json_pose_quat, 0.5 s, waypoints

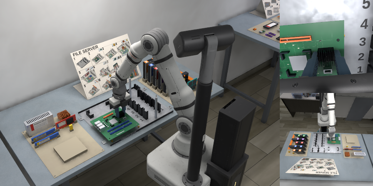R 496 49 48, 0 0 -100, -12 -99 0, 32. Base. Camera -563 944 1208, 57 -57 -59, -71 -70 -1
{"arm": {"position": [0.496, 0.049, 0.048], "rotation": [0.000, -0.998, 0.059, -0.001], "gripper": 0.032}, "base": [0.000, 0.000, 0.000]}

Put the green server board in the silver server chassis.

{"arm": {"position": [0.495, 0.036, 0.041], "rotation": [-0.001, -0.999, 0.054, 0.002], "gripper": 0.000}}
